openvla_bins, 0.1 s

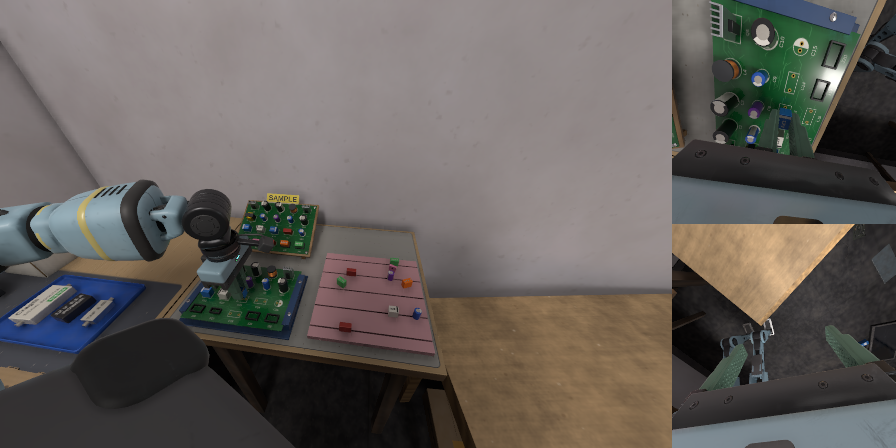R 424 260 73, 0 81 59, 85 31 -43, 110. L -220 151 513, 1 81 59, -14 59 -80, 15. Base. Head 32 36. Camera 471, 0 -81 -59

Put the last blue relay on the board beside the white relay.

128 128 128 128 128 128 255 128 129 129 128 128 128 18 128 128 128 128 128
